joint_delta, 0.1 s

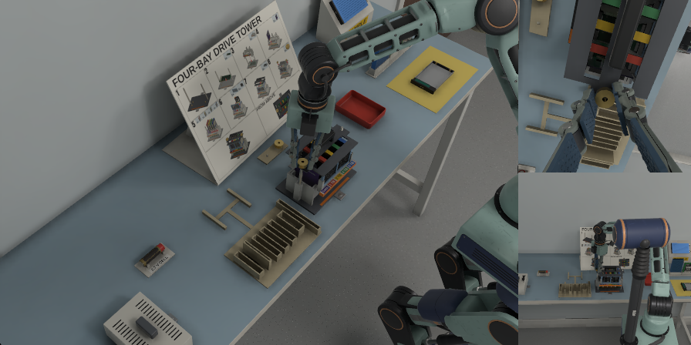R joints 1 39 57 90 146 -70 114, 445 318 150, 0 1 -100, -79 -62 -1, 23. Torso joints 278. Base. Camera -147 1064 1212, 45 -46 -76, -68 -73 4

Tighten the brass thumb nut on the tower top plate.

R469478447497539514752491 B500500500
